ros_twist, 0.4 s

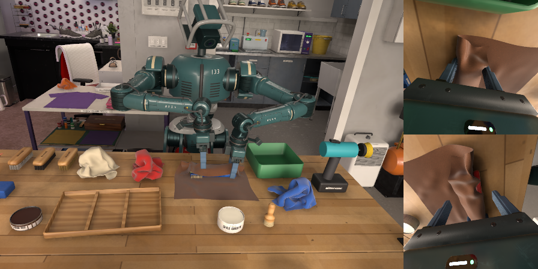R 425 11 66, 1 7 -100, -100 1 -1, 94. L 426 127 15, -1 -9 -100, 100 0 -1, 56. Base. Camera 1350 -55 604, -90 5 -43, 3 100 6

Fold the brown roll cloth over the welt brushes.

right_twist: {linear: {x: -0.010, y: -0.072, z: 0.025}, angular: {x: -0.11, y: 0.00, z: 0.00}}
right_gripper: {position: 0.087}
left_twist: {linear: {x: 0.000, y: 0.000, z: 0.000}, angular: {x: 0.00, y: 0.00, z: 0.00}}
left_gripper: {position: 0.055}
cmd_vel: {linear: {x: 0.000, y: 0.000}, angular: {z: 0.000}}
